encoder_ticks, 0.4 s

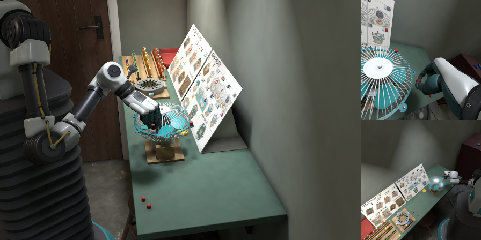R joints -21 29 140 -16 -102 78, 297 -390 186, 15 -6 -99, 39 -91 11, 1, tips 15 36 124, 16 59 125, 7 45 63, -10 43 56, -22 42 51. Torso joints 439. Base. Camera -350 -1303 848, 56 66 -50, 76 -65 -1
1811,2375,3642,1869,893,2937,1,15,36,124,16,59,125,7,45,63,-10,43,56,-22,42,51,439,0,0,2048

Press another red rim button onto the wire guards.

2100,2206,3520,1780,817,2694,0,16,46,121,18,48,121,7,44,63,-11,44,55,-21,42,51,439,0,0,2048
